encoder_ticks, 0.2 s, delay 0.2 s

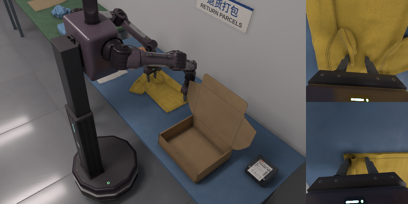R joints 77 22 -125 53 -47 9 -141, 586 -236 820, 8 0 -100, -100 -1 -8, 49. L joints 75 14 -117 70 -54 -8 59, 501 76 821, 7 0 -100, -100 -1 -7, 49. Torso joints 850. Base. Camera -424 -1102 2042, 45 56 -70, 80 -60 4
2927,2298,630,2656,1513,2148,449,49,2900,2207,717,2846,1430,1961,2721,49,850,0,0,2048

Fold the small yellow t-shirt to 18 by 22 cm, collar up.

2934,2323,633,2705,1504,2136,459,49,2899,2218,721,2879,1417,1955,2732,49,850,0,0,2048
